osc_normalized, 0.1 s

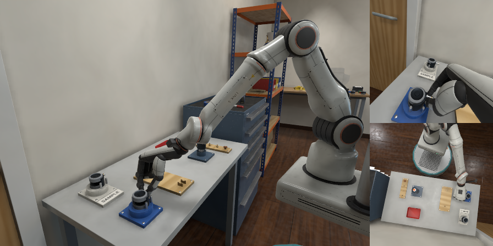R 520 512 842, 1 38 -93, 99 13 7, 0, tips 22 53 176, 23 81 177, 9 64 88, -15 61 79, -31 60 72. Base. Camera -38 898 1282, 66 -70 -28, -73 -68 -1

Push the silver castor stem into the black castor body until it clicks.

[-0.005, 0.015, 0.001, 0.000, 0.000, 0.000, 1.00, 0.000, 0.007, -0.006, 0.000, -0.008, -0.006, 0.000, 0.000, 0.000, 0.000, 0.000, 0.000, 0.000, 0.000, 0.000, 0.000, 0.000, 0.000]
